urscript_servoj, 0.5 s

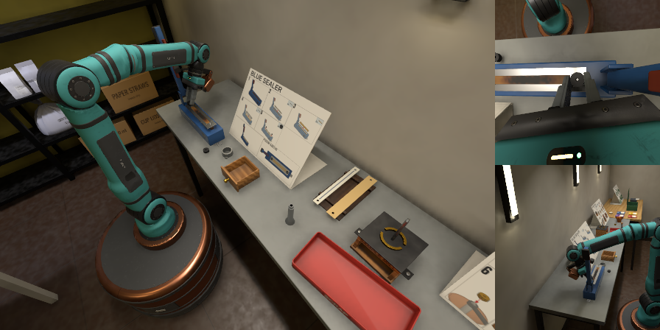R joints -6 -2 109 6 102 13, 511 73 100, -50 6 -87, 12 99 0, 24. Base. Camera -87 -796 710, 50 46 -74, 60 -80 -9
servoj([-0.1067, -0.0348, 1.9087, 0.1128, 1.7783, 0.2245])
rq_move(199)
set_base([0.000, 0.000, 0.0000])

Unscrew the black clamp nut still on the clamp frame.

servoj([0.0025, -0.0896, 1.9661, 0.3319, 1.6685, 0.6816])
rq_move(171)
set_base([0.000, 0.000, -0.0002])
